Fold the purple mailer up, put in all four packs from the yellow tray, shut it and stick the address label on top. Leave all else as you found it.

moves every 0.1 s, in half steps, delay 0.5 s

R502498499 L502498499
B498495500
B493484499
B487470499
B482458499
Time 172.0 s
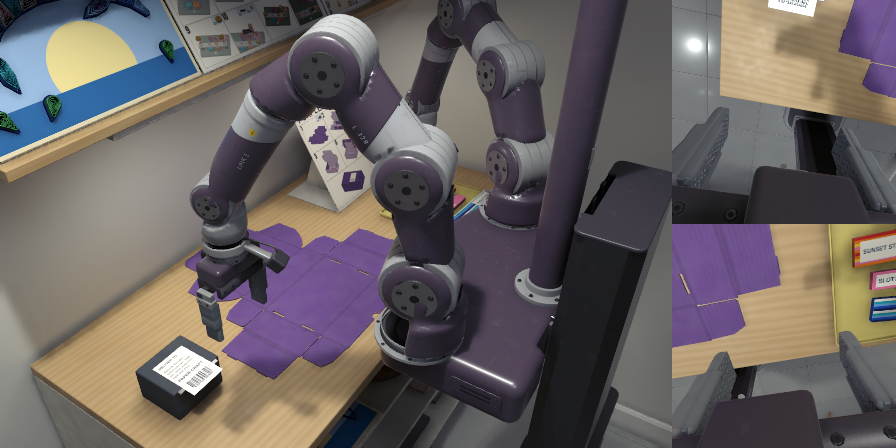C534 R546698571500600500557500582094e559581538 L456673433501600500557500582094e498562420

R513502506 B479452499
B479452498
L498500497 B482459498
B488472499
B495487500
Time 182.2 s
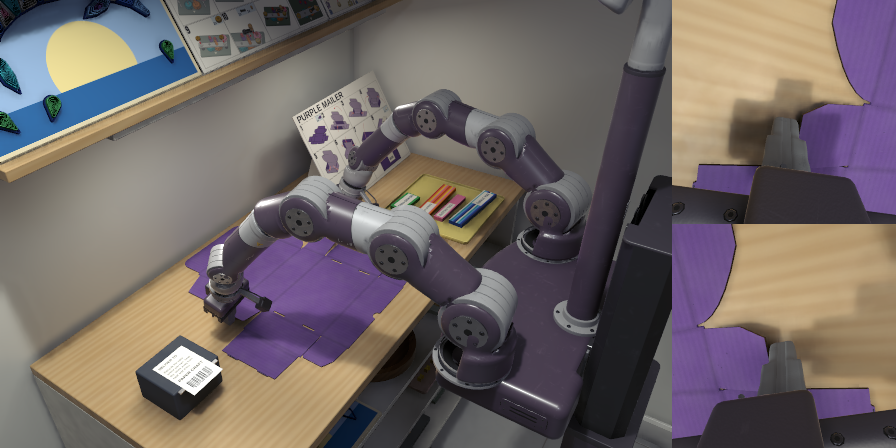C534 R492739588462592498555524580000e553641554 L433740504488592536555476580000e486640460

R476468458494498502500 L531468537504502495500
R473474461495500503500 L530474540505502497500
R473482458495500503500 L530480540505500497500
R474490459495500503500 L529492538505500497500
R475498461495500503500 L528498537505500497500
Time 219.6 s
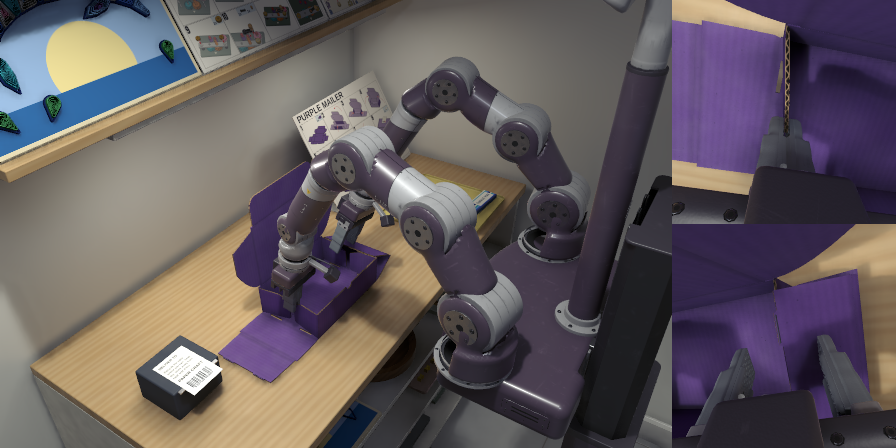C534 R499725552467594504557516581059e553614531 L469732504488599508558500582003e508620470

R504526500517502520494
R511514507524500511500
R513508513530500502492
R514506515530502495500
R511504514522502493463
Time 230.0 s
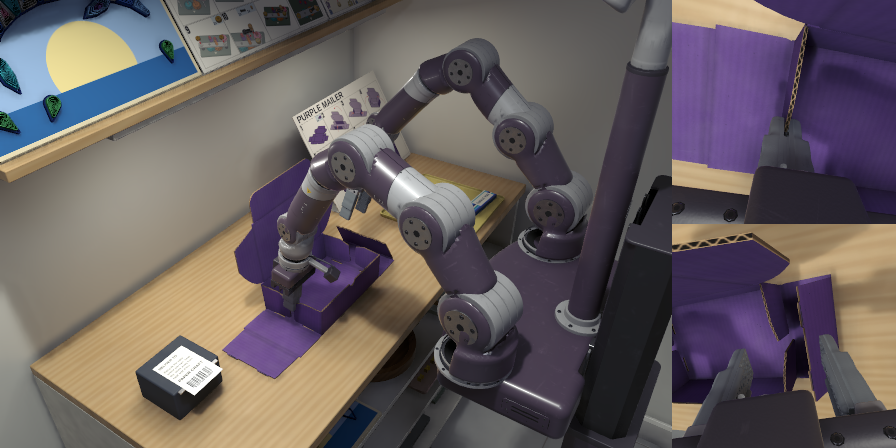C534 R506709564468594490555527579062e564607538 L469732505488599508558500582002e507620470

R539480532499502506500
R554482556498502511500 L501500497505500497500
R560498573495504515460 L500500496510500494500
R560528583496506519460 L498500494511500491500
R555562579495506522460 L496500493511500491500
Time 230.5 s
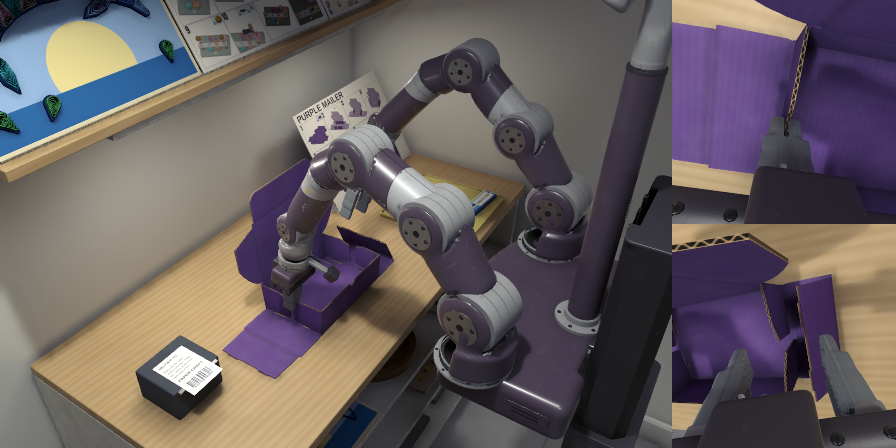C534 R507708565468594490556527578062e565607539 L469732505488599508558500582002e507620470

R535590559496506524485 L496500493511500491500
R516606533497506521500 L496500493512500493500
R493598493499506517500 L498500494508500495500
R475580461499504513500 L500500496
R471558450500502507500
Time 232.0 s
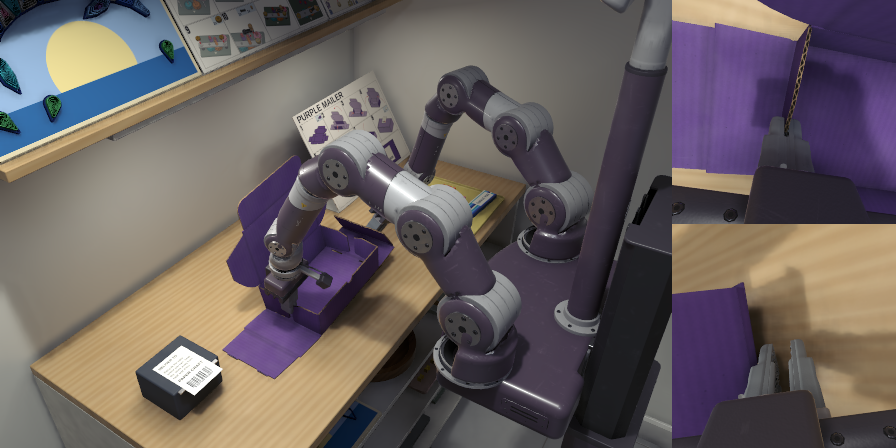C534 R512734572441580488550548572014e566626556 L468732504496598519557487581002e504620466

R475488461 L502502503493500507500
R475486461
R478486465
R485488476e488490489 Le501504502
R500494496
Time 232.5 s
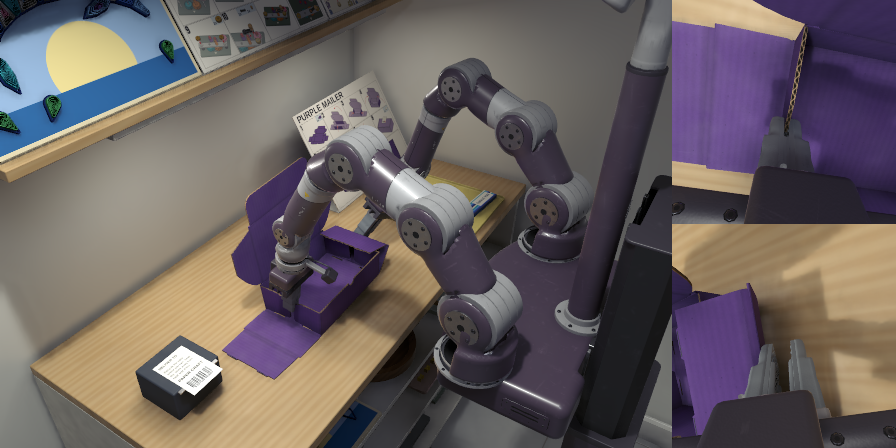C534 R507728564441580488550548572014e563621550 L469732505489599510558498582002e507620469

R528500530
R555500565
R564490578487496501500
R558482572479494501500
R539488546483496499500
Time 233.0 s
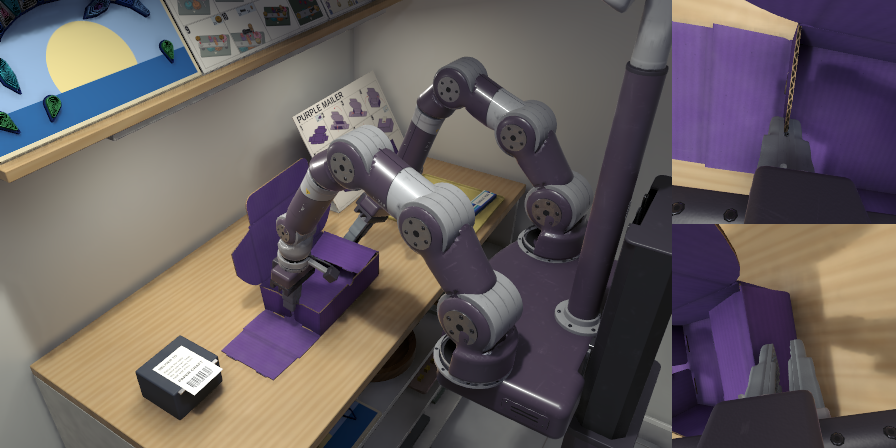C534 R503726559441580488550548572014e561619546 L469732505489599509558499582002e507620470

hold
R502498499
L501500497
hold
hold
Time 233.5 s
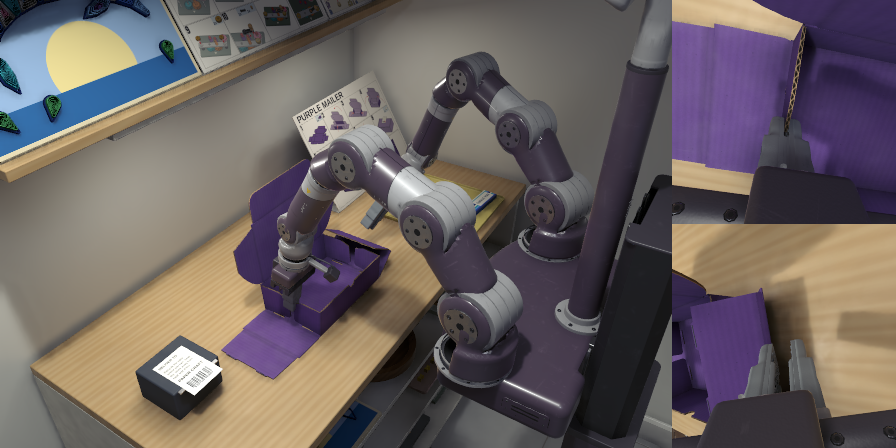C534 R516724575441578478547556568014e570621558 L469732505488599508558500582002e507620470

R489496498493500507540
R478496495485502514540
R476504489484502515540
R480514480486502511540
R475514464493502507540
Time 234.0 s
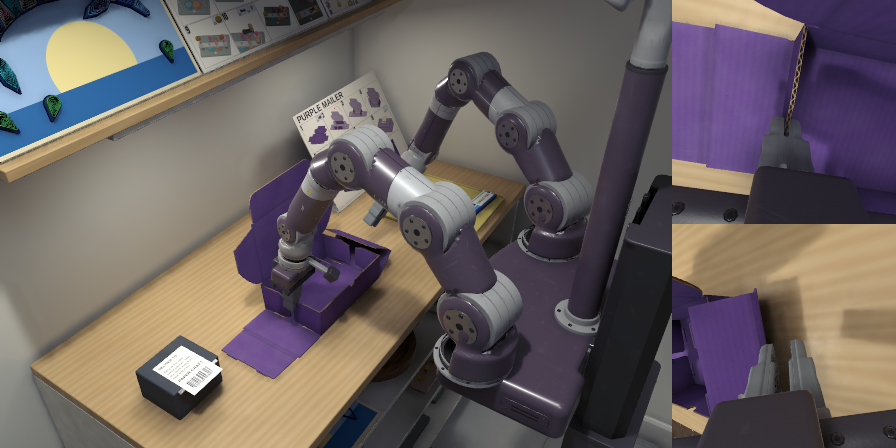C534 R516724575441578477548556568014e571621558 L469732505488599508558500582002e507620470

R467508452498502504519
R469496451
R474484459500498500500
R482478464498496497500
R484476463496492493500
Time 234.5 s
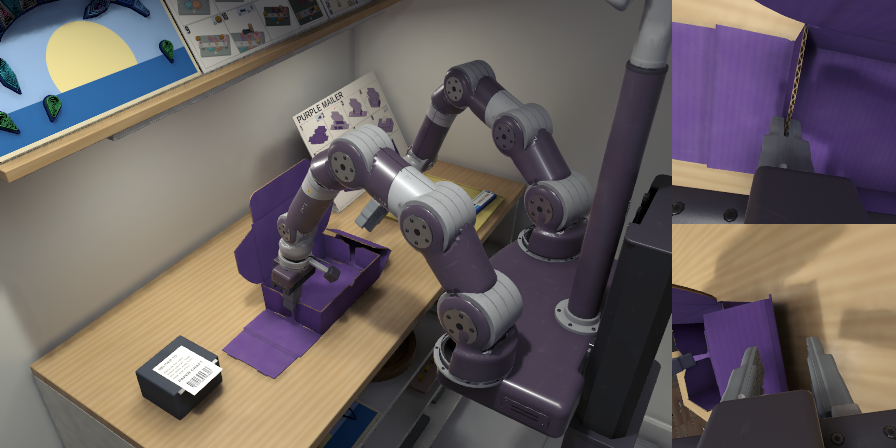C534 R510726572434569470543568560054e568627561 L469732505488599508558500582002e507620470

R478480457501492487500
R471486454510492482500
R472494459521494477500
R479502466529496475500
R487512475538498471500
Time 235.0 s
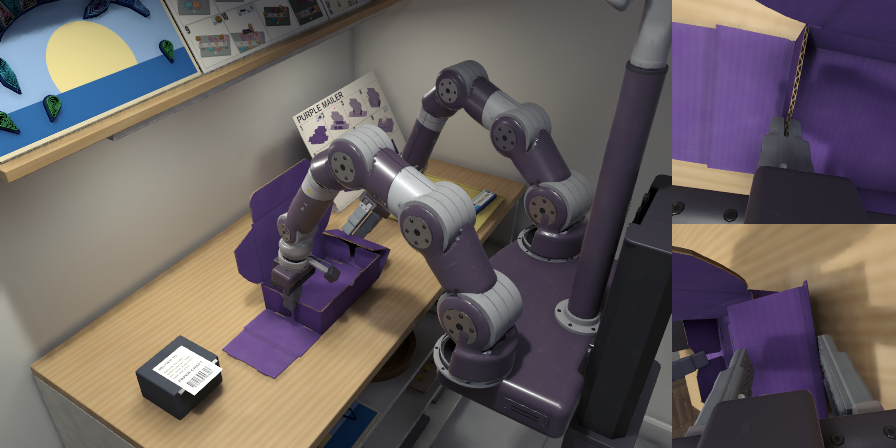C534 R503723560437570467543567560060e563623554 L469732505488599508558500582002e507620470

R493518485545500467500
R496514493541502474500
R498512497533502484500
R501512497526500488500
R499514498524500489496
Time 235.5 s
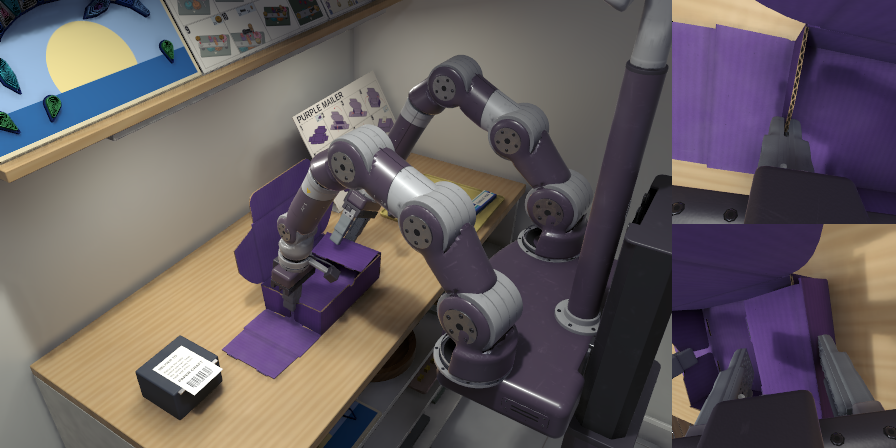C534 R498723552454587481552543574060e556616540 L469732505488599508558500582002e507620470

R498514497517500497500
R499516498509500506500
R501518502504502510500
R500516504504502510500
R505516504505502511494
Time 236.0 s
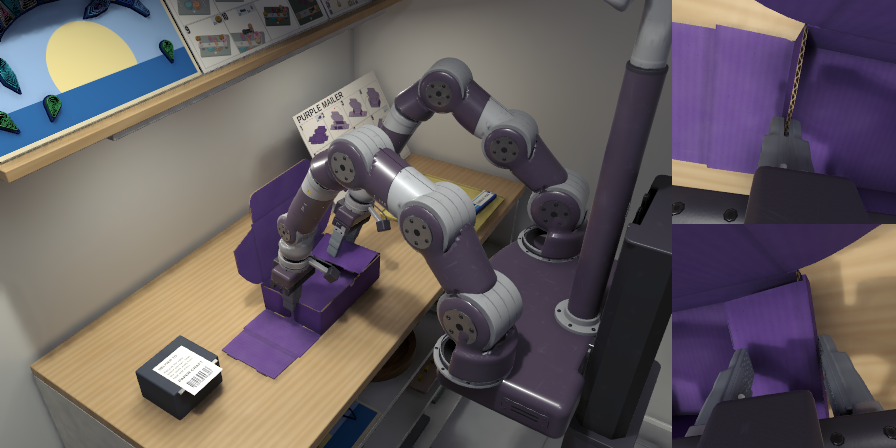C534 R497727551470595508557511581056e550615530 L469732505488599508558500582002e507620470

R510520505507500512500
R513522506510500515494
R515518509516500511500
R516514514527502505492
R516508514531500497500
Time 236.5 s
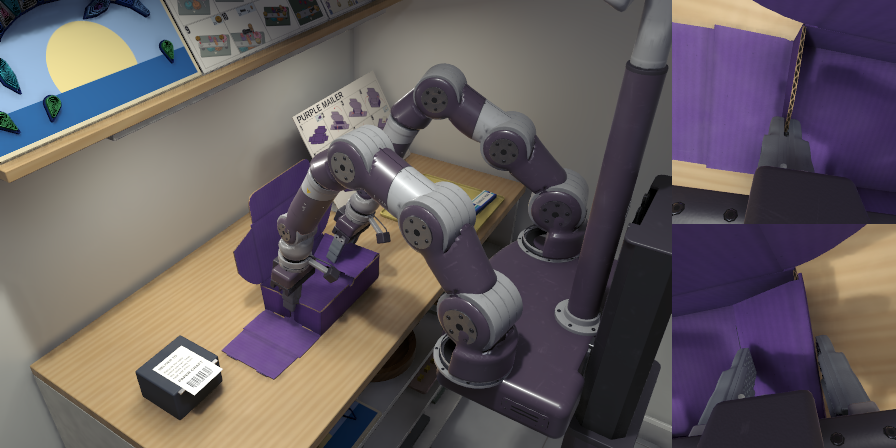C534 R497731552465592516558509581050e549618529 L469732505488599508558500582002e508620470

R513504513528500492464
R510504508519500493500
hold
R507508507508502497500
R507510507504502500490
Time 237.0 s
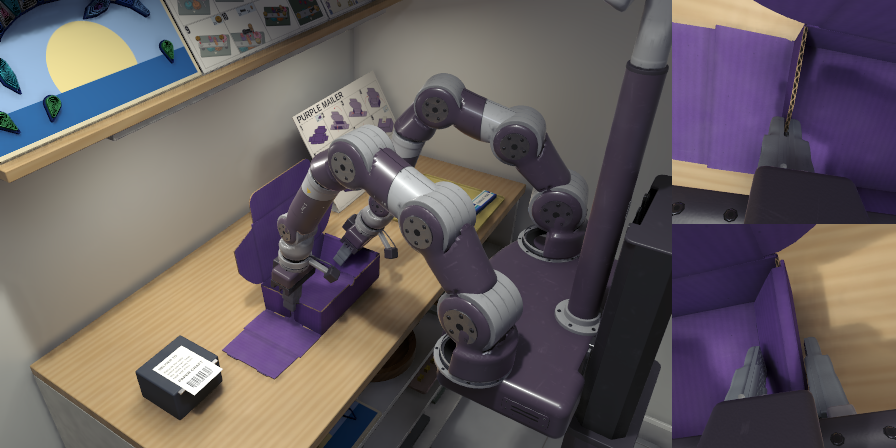C534 R500735555458585531557498582036e547622527 L469732505488599508558500582002e508620470

R506514506503502501490
R505518504504502500490
R505524504505502497490
R505530504505502497490
R505536504507502496490
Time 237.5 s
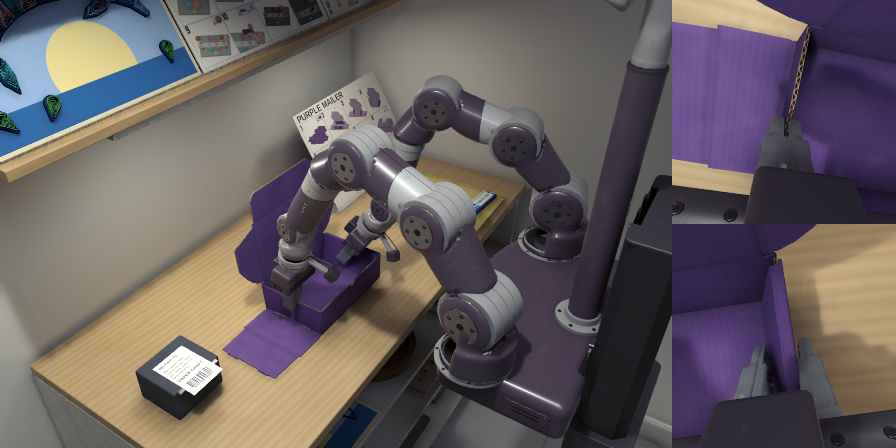C534 R500735555457584532557497582023e548622528 L469732505488599509558500582002e507620470

R505540504
R505542504
hold
R497502502500500500500 L497502502
hold
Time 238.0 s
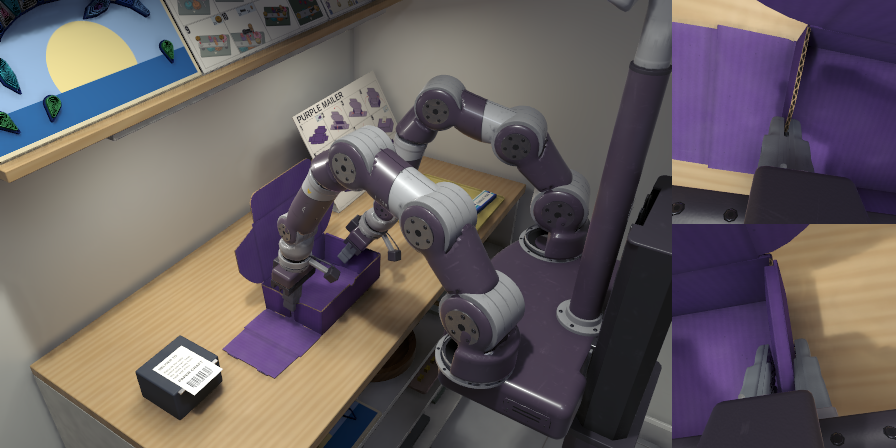C534 R500735555455584531557500582020e548622529 L469732505488599509558500582002e507621471

hold
R503502501504500495500 L502502499
R503502501504500495493
R504504500506500494521
R506506501512500490500
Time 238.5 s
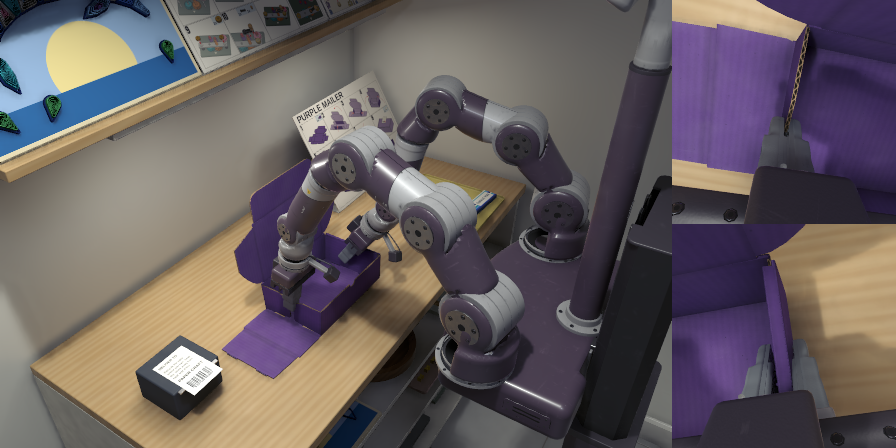C534 R500735556453583530557502582017e549623529 L469732505488599508558500582002e507621470

R508508502516502485500
R508504502516502485500
R510506501514502489500
hold
hold
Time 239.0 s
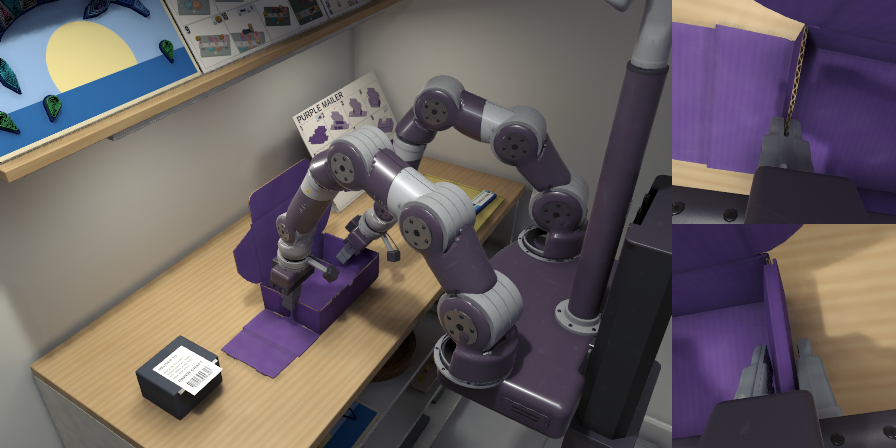C534 R500736556456584533557498582038e547623528 L469732505488599508558500582002e507620470

hold
R505504504501500497462
hold
hold
hold
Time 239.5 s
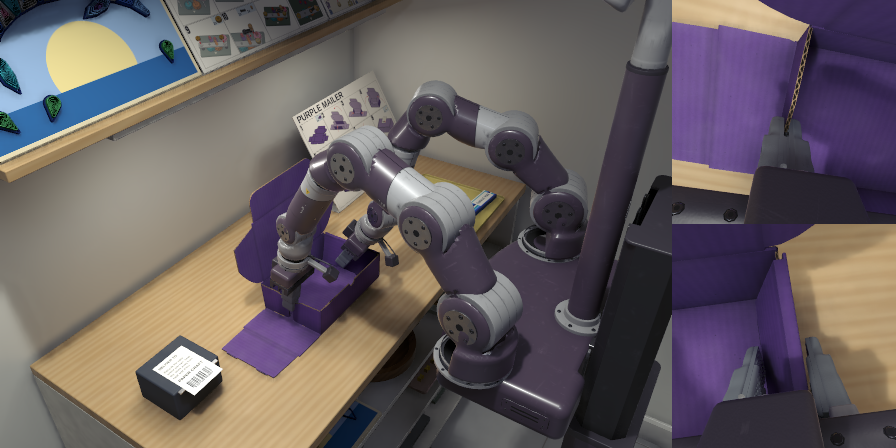C534 R501736556462583541557486581038e544624525 L469732505488599509558500582002e507620470

R503506501505502497500
R503506501502502499500
R504510502498502501494
R504514502498502501500
R504520502500500500500
R504524502502500499500
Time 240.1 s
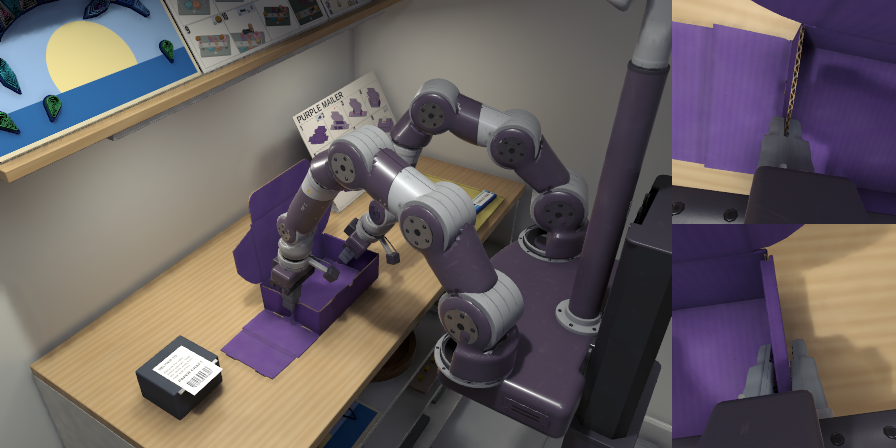C534 R501736556461584538557490582016e545623526 L469732505488599509558500582002e507620470

R504528502
R504532502
R505532504
hold
hold
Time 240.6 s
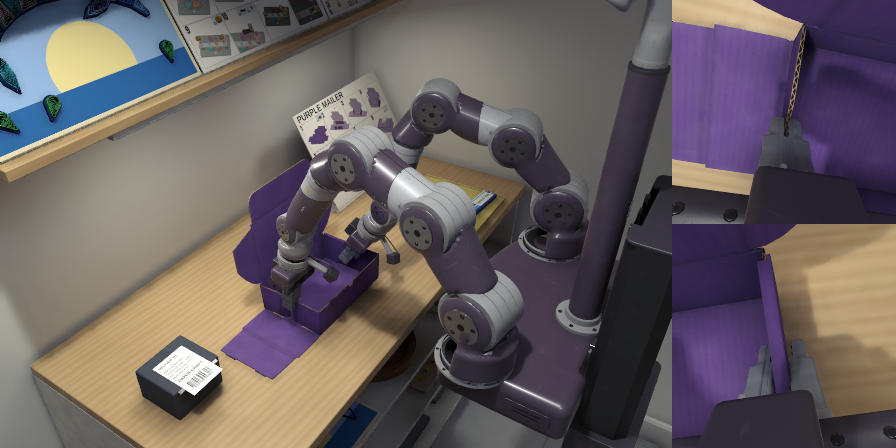C534 R501737556459584535557494582015e546624528 L469732505488599509558500582002e507621471

hold
R506516501 L503502501500500500518
R506508501502500496490 L503498501
R506506501 L502476499503500498500
L501446494509500499500
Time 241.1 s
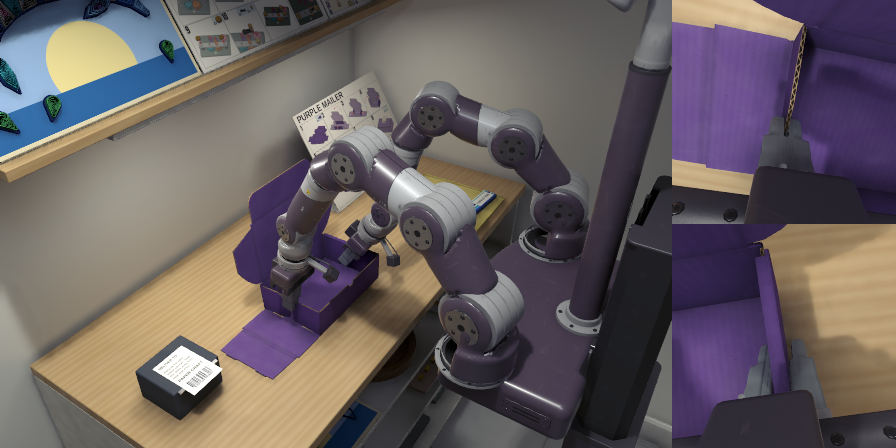C534 R501738556458584535557495582015e546625528 L469732505488599509558500582002e507621470

R505506504500500500500 L502422489513498499500
R505506504495500503500 L498412485517496497494
R506506506488500507500 L481412470523496495500
R506506506482500513500 L462422451527496495500
R508506505479500516500 L441436433532496494500
R507506503477500517500 L429454422533496496500
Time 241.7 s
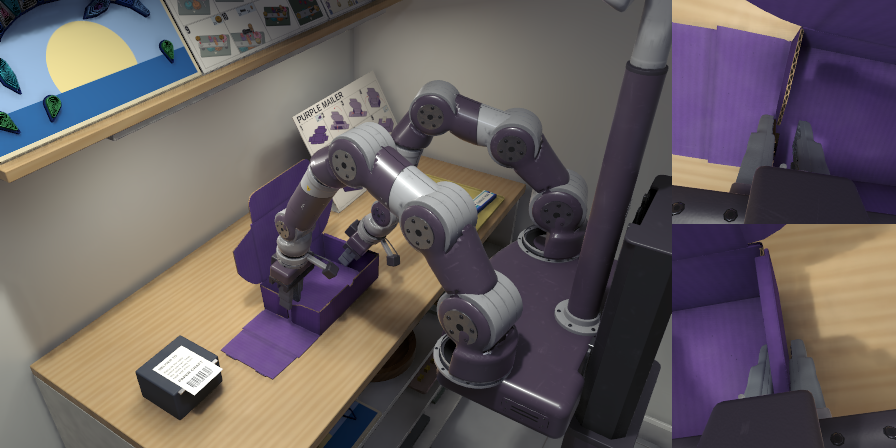C534 R500738556458584534557496582014e546625528 L469725504488599513557496582020e510614465

R507506503479500516500 L423470416533496496500
R504506502481500512500 L423484416533496496500
R504508502486500509500 L425514419531496497500
R506508501490500506500 L435546427527496497500
L461576461521498499500
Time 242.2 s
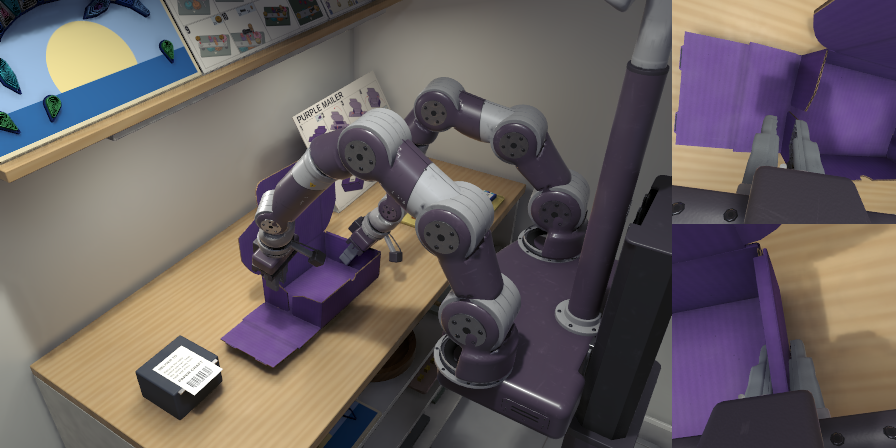C534 R501738557450583522557513581013e550625535 L459705493492593536554474580014e510605447

L493590497515498498500
L516582521509498499500
L527560535
L537522547503500498500
R503506501503500498500 L542492556509500492500
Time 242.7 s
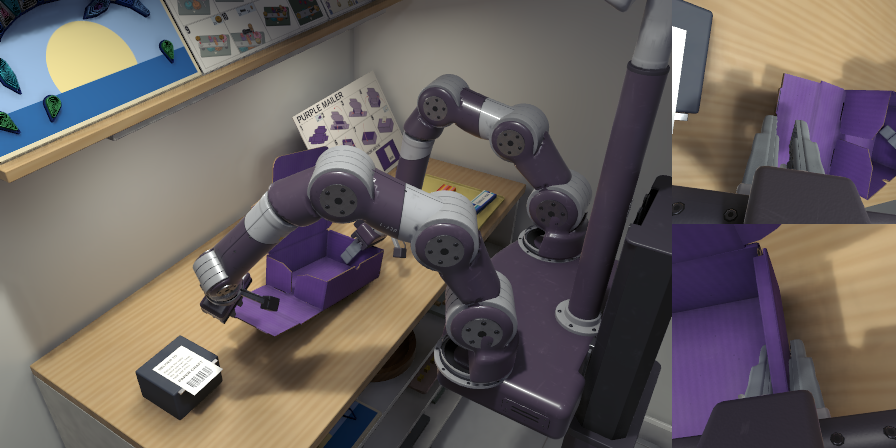C534 R501738557442581511555529578013e552626540 L441709473493580559550451572014e494618433

R503506501510500494500 L541488554518500487500
R502506499519500488500 L537498548523500483500
R501506497523500483500 L526508533522500486500
R500506496526500481500 L518514524514500491500
R500506496528500480500 L519518526503500498500
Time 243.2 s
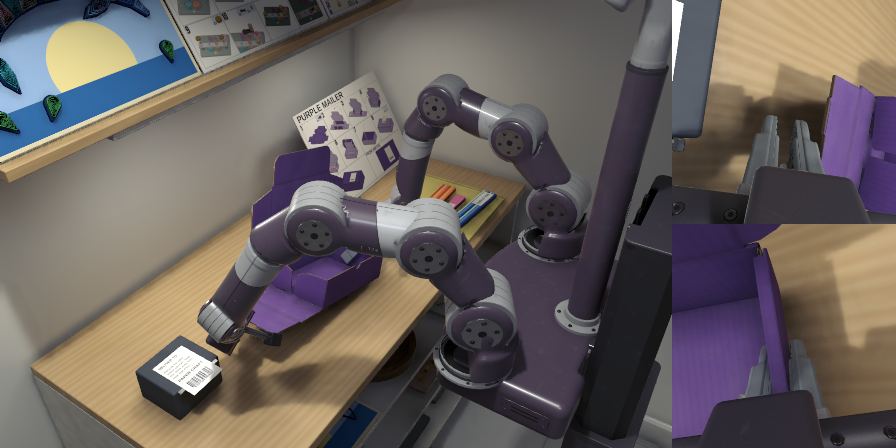C534 R501738557442581512555528579013e552626540 L447722482495575567547443567014e492625437

R500506496528500480500 L527522535497502502510
R501506494518498487500 L533510545497502499500
R503504498508498495500 L534498547500504496500
L525494532500504496500
L511498510
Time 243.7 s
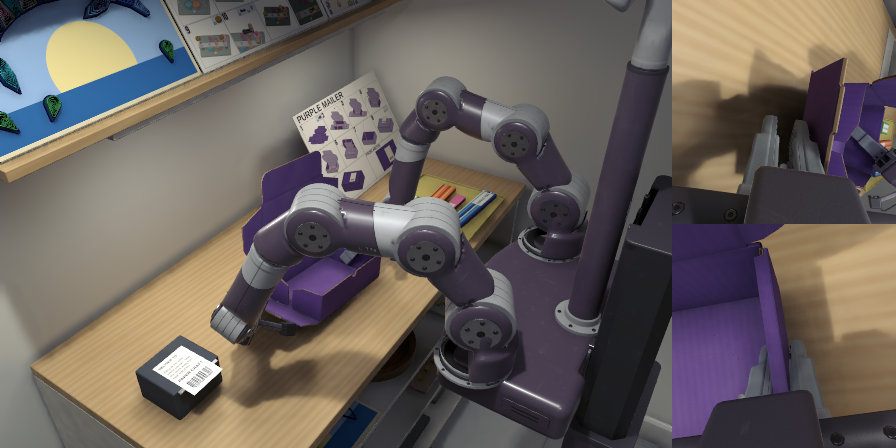C534 R501738557453584527558506581013e549625530 L452724490502565576541430559014e490630439

hold
hold
hold
L508494516496504500507
L516488533491508501516
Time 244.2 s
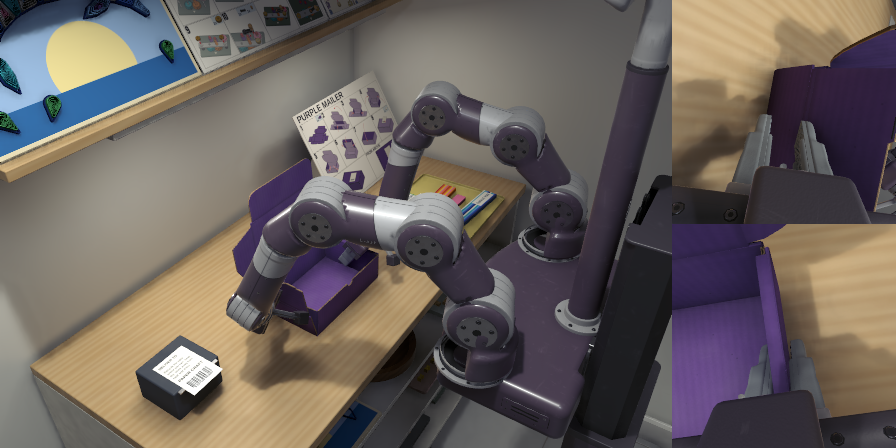C534 R501738556458584534558496581014e547625528 L459726499505566575541430559024e492629445

L521486541490508499500
L525486539490506499514
L526488533488506500500
L523490528483506503505
L519498523475504509500
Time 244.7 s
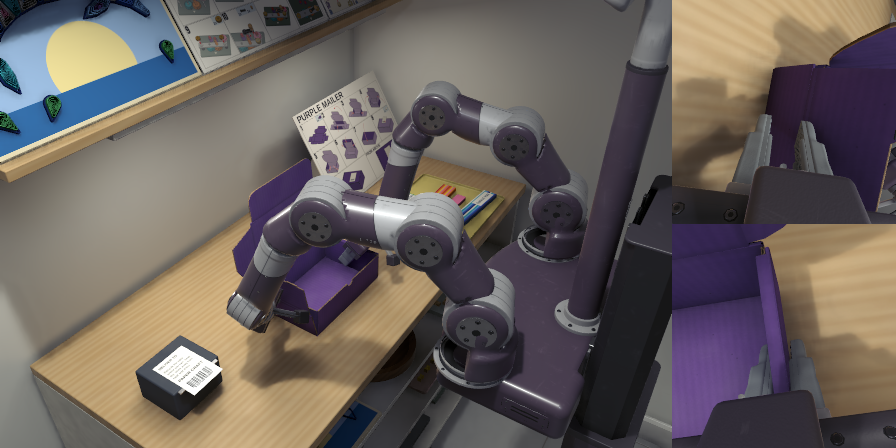C534 R501738556458584534558496581014e547625528 L460725501506568573542432559039e493628447

L518506522466504517500
L516516518457502525500
L512520511452500533500
L506518506461500532500
L502514503472500527500
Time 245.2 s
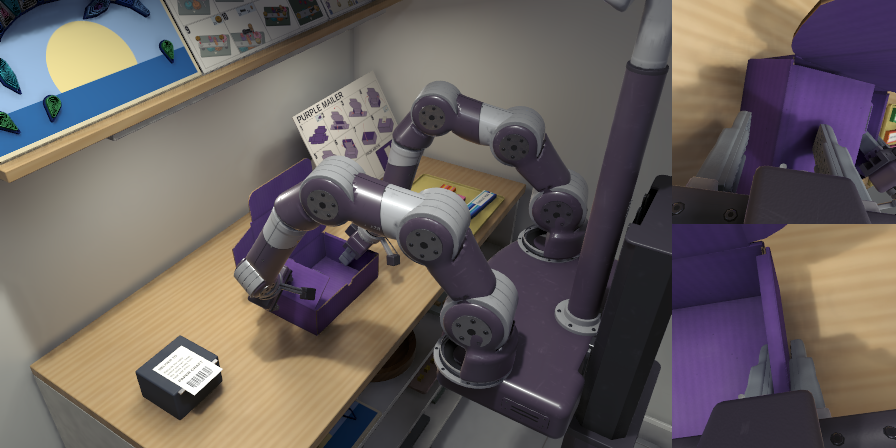C534 R501738557458584534558496581014e547625528 L465723509509577563547441565057e498623455

L500514500478498521500
L500514500482498521497
L500516500492500517497
L499518498503500512500
L497518495507498507500
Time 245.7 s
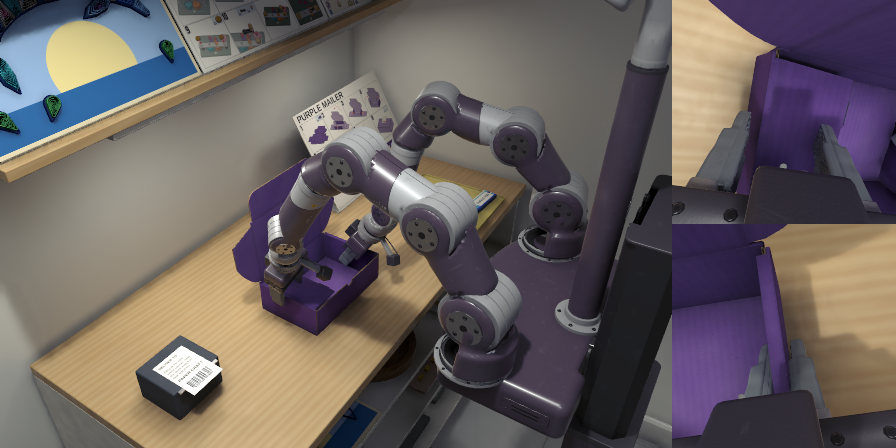C534 R501738556458584534558496581014e547625528 L467727512489594533557479579058e506617467

L497520492507498507495
L497526488509500514500
L495530482509500518494
L493524481505500523500
L490514480497500528492
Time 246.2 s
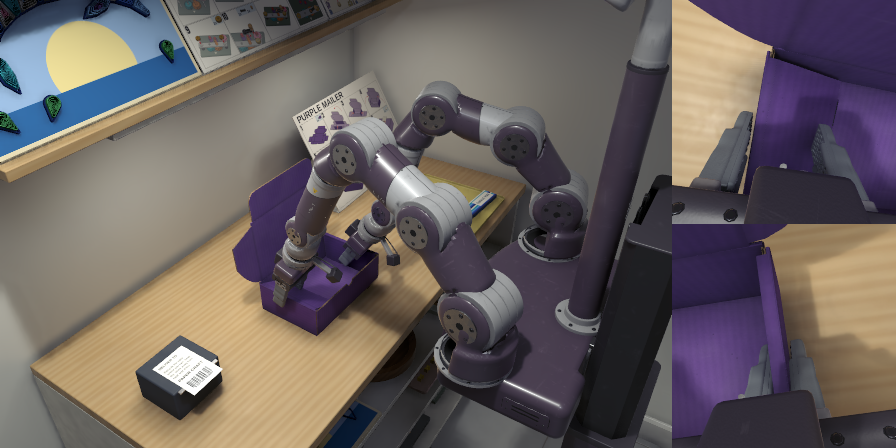C534 R501738556458584534558496581014e547625528 L467731513475593526558493581055e508618471

L490508480487500527500
L493504481483498522463
L493506485487498513500
hold
L496512490495498503500
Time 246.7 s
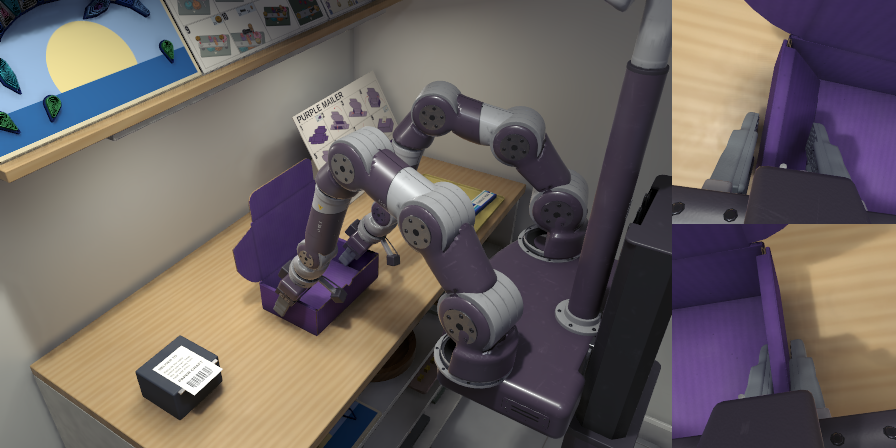C534 R501738556458584534558496581014e547625528 L465736510461587531559497581036e508622473

L500516496498498501495
L500520496502498499500
L498526494501498497500
L498530494499498498500
L498534494
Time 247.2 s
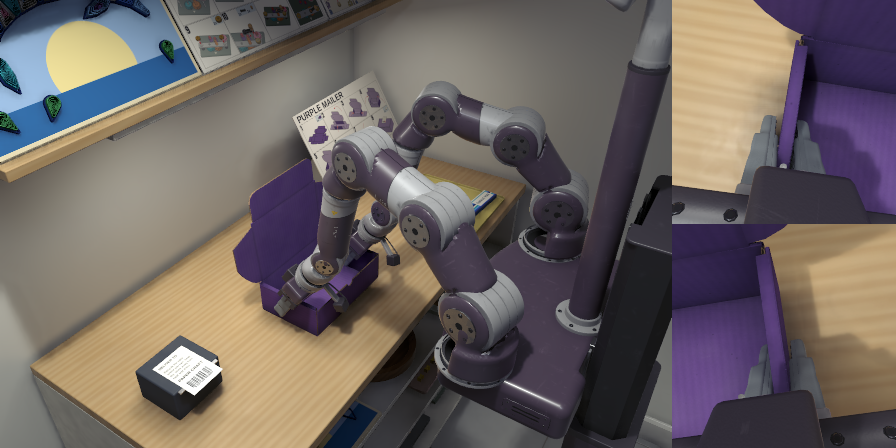C534 R501738556458584534558496582014e547625528 L464736507452584527559508581014e508623474

L498538494
L498538494
L498532494
hold
L500526493
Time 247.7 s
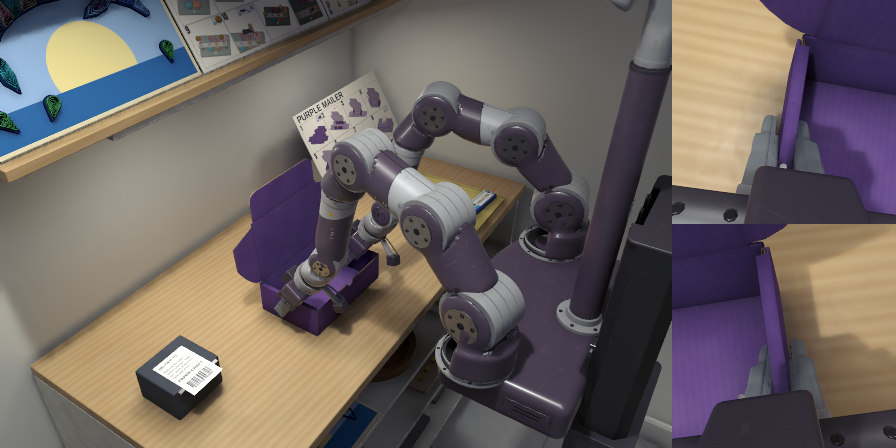C534 R501738556458584534558496582014e547625528 L464737508454584530559504581015e507624473

hold
hold
L497500499500500500500
hold
L497500499
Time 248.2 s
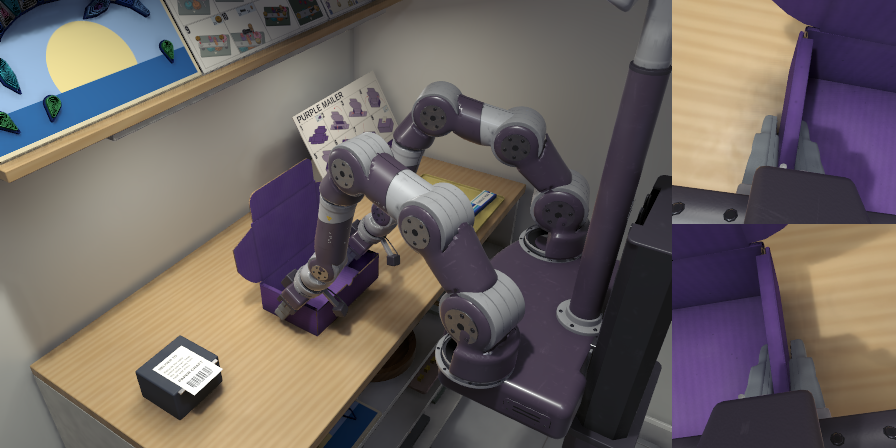C534 R501738556458584534558496582014e547625528 L464739508454584530559504581014e507625474

hold
hold
L501500497498500501518
hold
hold
hold
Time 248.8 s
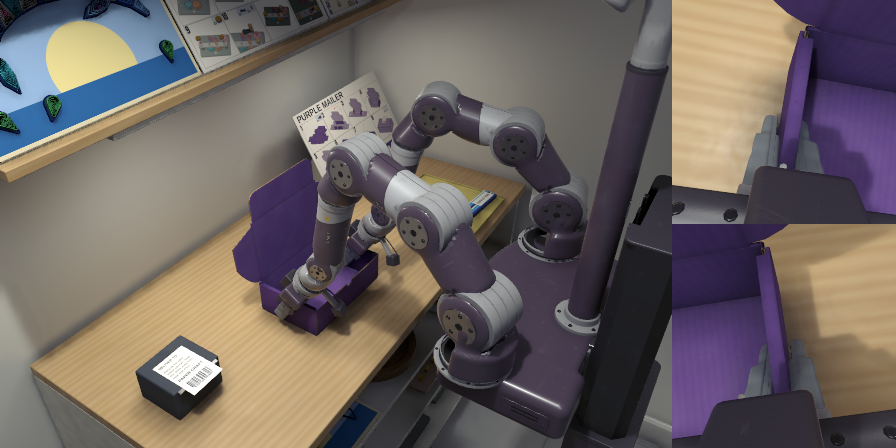C534 R500738556458584534558496581014e547625528 L464739508455584531559502581014e507625473

L501498497498498504500
L501492494
L505480492498498501500
L509462492
L516442488503500498500
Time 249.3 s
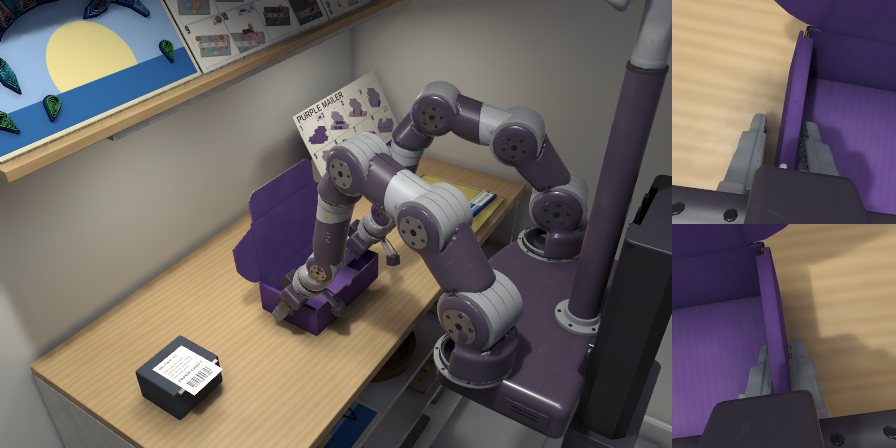C534 R501738556458584534558496581014e547625528 L464739508455584530559503581032e507625473

L526426481510500494500
R513502506 L531422464509500487500
R525502517 L536422441500500481500
R537500533 L536434415487500480540
R549500544 L531454393479500482540
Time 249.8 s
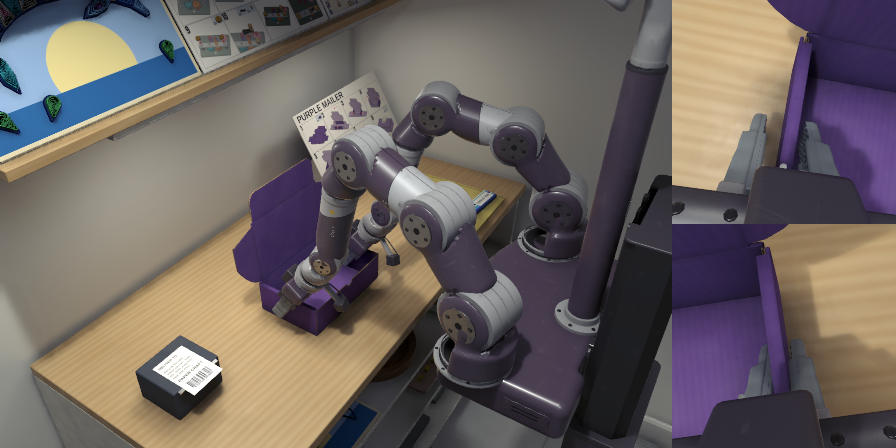C534 R500738556458584534558496582014e547625528 L465731506454584529558504581032e510618471

R546500542 L522472401480500487540
R530502528 L513486435486500492527
R519502519 L507494458492500495500
R517502515 L503498467493498497500
R517500515 L504496469493498497500
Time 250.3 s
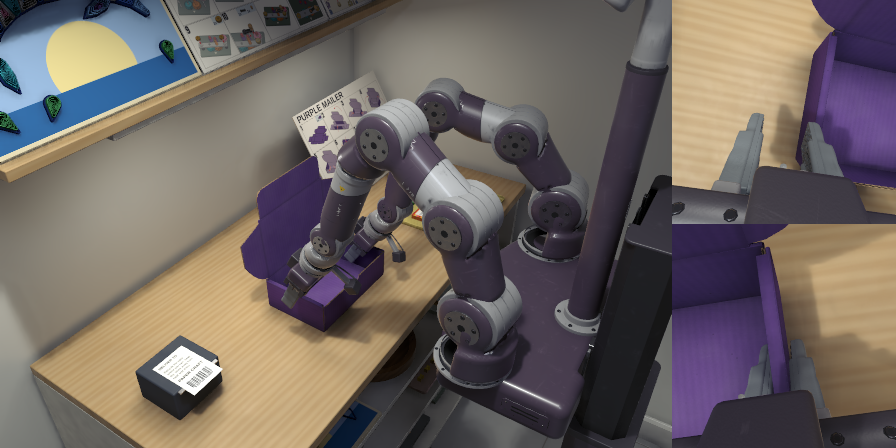C534 R507738562458584534558496582014e550624532 L474714489466590526558498581067e520601453

R516500514 L507494470493500497500
R517500513 L505496478
R517500513 Le479486511
R516500514 Le476488515
R516502514 Le476486515
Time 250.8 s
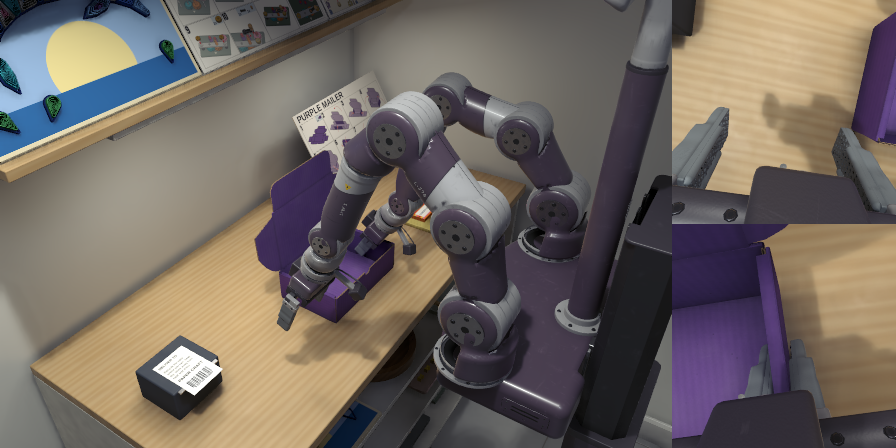C534 R512738567458584534558496582014e553624536 L476712478471594519558501581094e522597447

Le476486515
Le478486514
R504500502 Le478486514
Le476486515
hold
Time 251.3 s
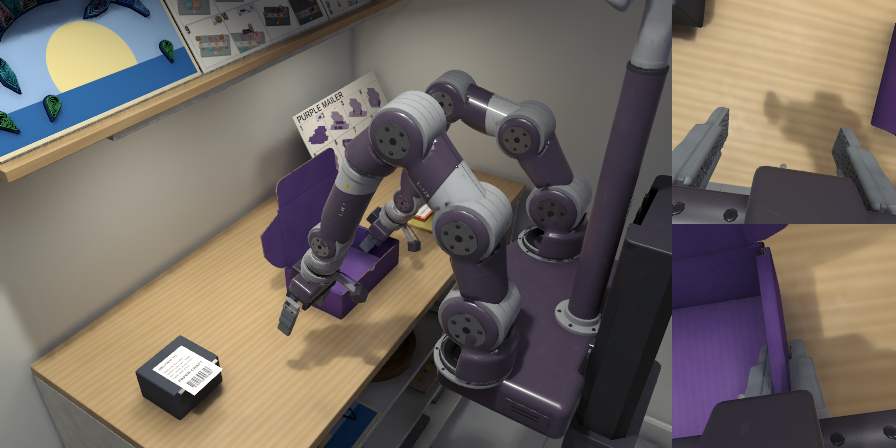C534 R515738569458584534558496582014e555623539 L477711475471594518558502581094e523596446

hold
R513500513 L507494474498500497500
R524500523505500497500 L513488447495498492500
R534500531503500498500 L520482423490498485500
R537500533 L523480410486500478500
R534500531503500498500 L525478397483500473500
R527500523 L525478390482498471500
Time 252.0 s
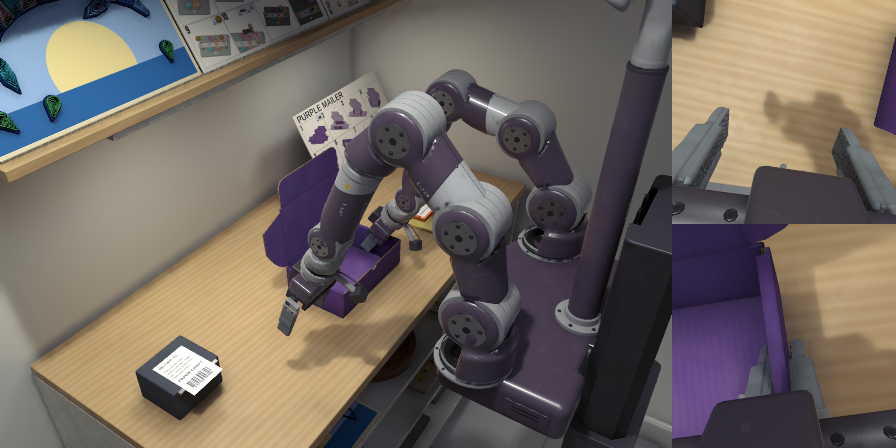C534 R516738570458584534558496582014e556623540 L477711473472594517558503581094e523596445

R516500514503500498500 L524480395482498476500
R508500505503500498519 L521482406485498481500
L520484426490498488500
R503498501 L517488444
R501494502 L510492470
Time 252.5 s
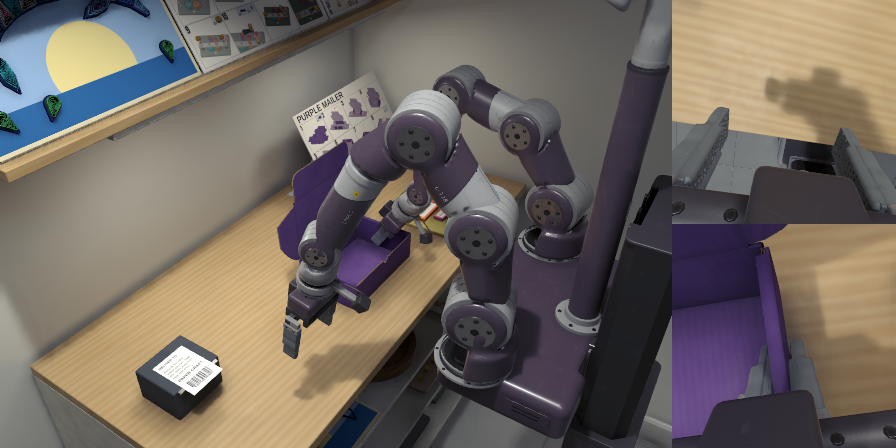C534 R524738578458584533558497582013e561623546 L483705447493600505558500581094e527592435

R501486502 L504496488
R506470498
R510452494
R519436485502502499500
R529428482502502496540
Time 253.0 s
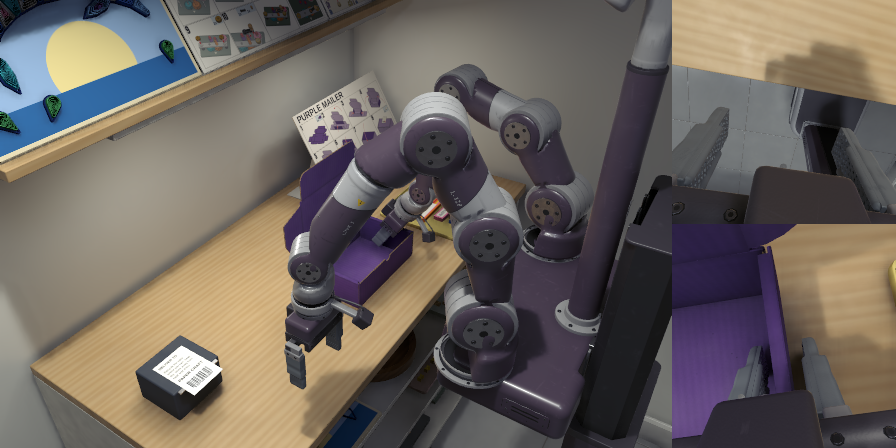C534 R524738578458584534557496582032e562623546 L487702433500600501557499582094e530591429

R547422480500502493540
R565422483496502486540
R587438488487502475529
R603460494480502468500
R608472498476504466500
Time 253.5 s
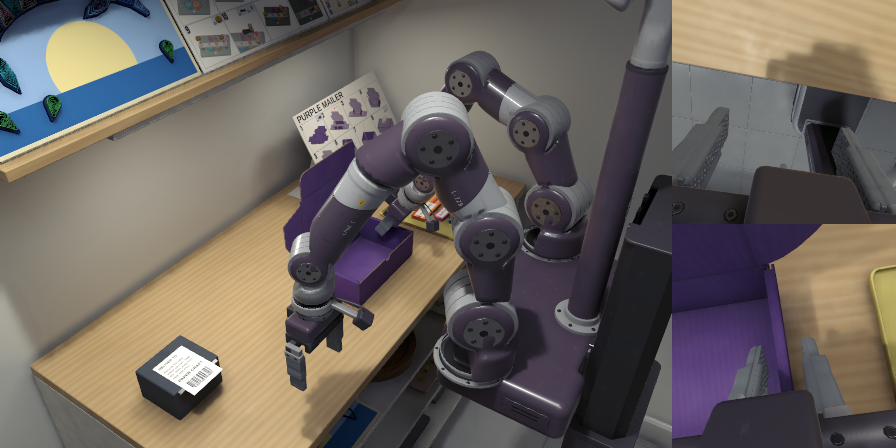C534 R529723575460584536558493581050e568612540 L487702433500600500557500582094e530591430

R604478503471504466500
R592482503468504468500
R578484500467502471500
R563488498472502478500
R549492500479502485500
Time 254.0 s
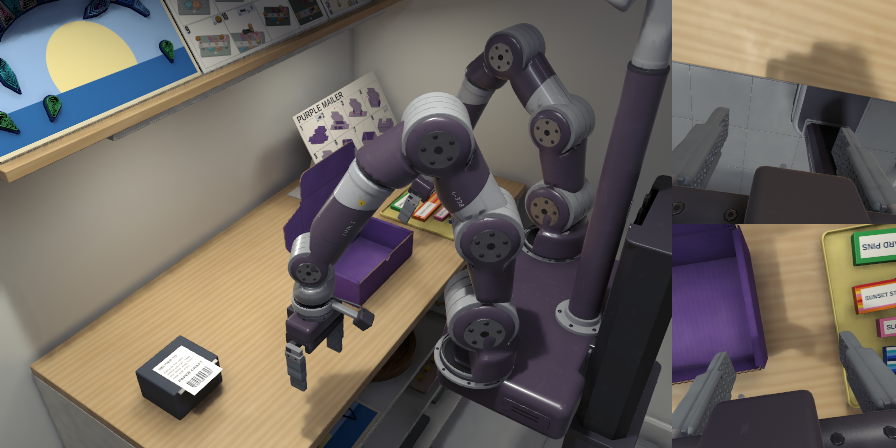C534 R549711572478594525558491581094e584597531 L487702433500600500557500582094e530591430

R529494501
hold
hold
R501500497499500498500
hold
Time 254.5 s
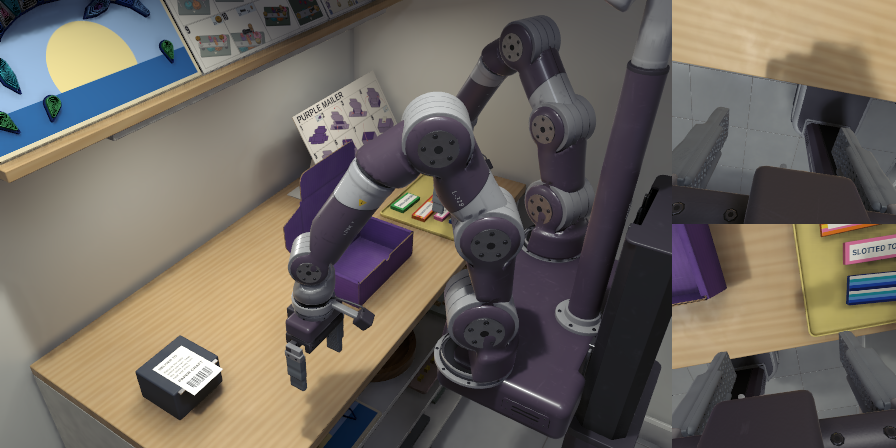C534 R567707572498600501558500582094e589596534 L487702433500600500557500582094e530591430

hold
hold
hold
hold
L501498497
